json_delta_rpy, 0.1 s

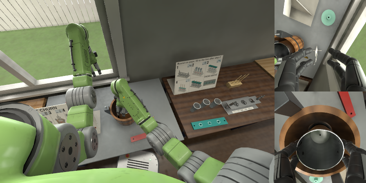R 408 150 162, 0 1 -100, -100 10 0, 99, tips 19 -58 147, 18 57 147, -18 57 147, -18 -57 147. L 558 360 337, 0 0 -100, 75 66 0, 42, tips 18 29 147, 18 -29 146, -18 -29 146, -18 28 146. Base. Head 9 57. Camera 103 13 875, 53 8 -84, 15 -99 0

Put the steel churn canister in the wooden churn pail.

{"right": {"position": {"x": 0.1, "y": -0.9, "z": 6.9}, "grip": 0.79, "index": {"index_x": 0.0, "index_y": 1.2, "index_z": -1.0}, "middle": {"middle_x": 0.0, "middle_y": 1.3, "middle_z": -1.0}, "ring": {"ring_x": 0.0, "ring_y": -1.2, "ring_z": -1.0}}, "left": {"position": {"x": 2.8, "y": -5.5, "z": -2.9}}}
